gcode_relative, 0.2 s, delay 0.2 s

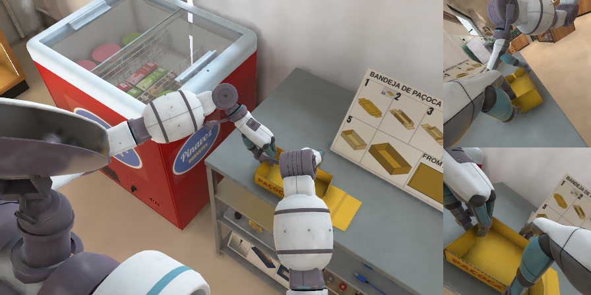R 739 -196 45, 0 0 -100, 100 -7 0, 119, tips 22 -23 146, 30 140 148, 5 140 149. L 753 -56 39, -2 -25 -97, 7 97 -25, 0, tips 22 -56 151, 23 -85 154, 9 -55 83. Base. Camera 7 -383 1122, 52 34 -78, 50 -86 -4

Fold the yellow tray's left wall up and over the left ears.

T2 M100 (thumb) 0.1 -1.4 -0.5
T2 M100 (index) 0.1 1.7 -0.5
T2 M100 (middle) 0.0 -0.1 -1.3
